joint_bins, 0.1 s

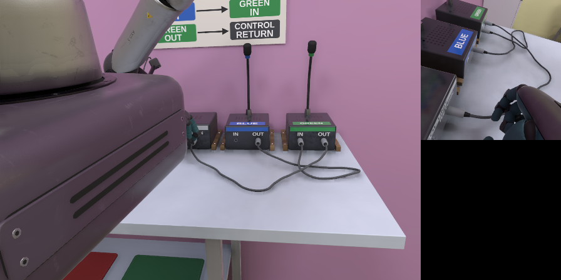R joints 7 81 51 79 82 -78 -6, 622 120 48, 35 10 -93, -4 -99 -12, 13, tips 17 28 106, 17 67 107, 6 44 74, -10 40 66, -21 39 59. Torso joints 761. Base. Camera -139 -214 328, 90 30 -32, 30 -95 -5

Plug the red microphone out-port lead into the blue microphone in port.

128 128 132 134 137 123 151 33 128 128 128 128 128 128 128 128 128 128 128 128 128 128 128 128 128 128 128
